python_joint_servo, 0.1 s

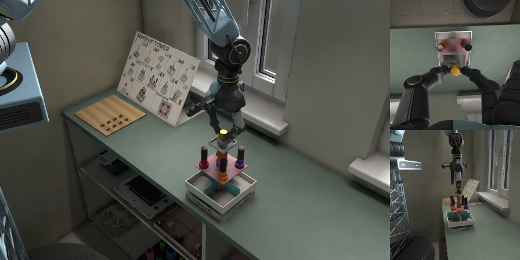R joints 32 44 19 110 -23 31 -104, 651 -177 279, -1 3 -100, -28 96 3, 27, tips 0 -26 176, 30 125 157, 0 24 178, -30 125 157. Torso joints 710. Base. Camera 165 -1034 1009, 33 73 -59, 91 -41 0
arm.servo_j([0.561, 0.761, 0.330, 1.920, -0.402, 0.539, -1.815])
arm.gripper.move(0.027)
arm.move_thumb(0.000, -0.026, 0.176)
arm.move_index(0.030, 0.125, 0.157)
arm.move_middle(0.000, 0.024, 0.178)
arm.move_ring(-0.030, 0.125, 0.157)
torso.move(0.710)
base.move(0.000, 0.000, 0.000)

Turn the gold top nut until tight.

arm.servo_j([0.561, 0.761, 0.329, 1.920, -0.400, 0.538, -1.813])
arm.gripper.move(0.024)
arm.move_thumb(0.000, -0.025, 0.176)
arm.move_index(0.030, 0.124, 0.158)
arm.move_middle(0.000, 0.021, 0.178)
arm.move_ring(-0.030, 0.125, 0.158)
